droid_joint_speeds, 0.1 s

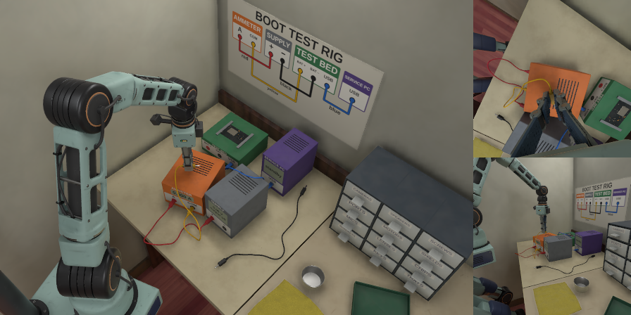R joints -19 23 -21 108 11 51 58, 486 13 904, 0 0 -100, 91 42 0, 11. Torso joints 285. Base. Camera -216 -428 1902, 60 24 -76, 38 -92 1

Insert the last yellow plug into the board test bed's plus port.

[0.14, 0.28, 0.20, -0.43, -0.01, 0.13, -0.59, 0.96, 0.000, 0.000, 0.000, 0.00]
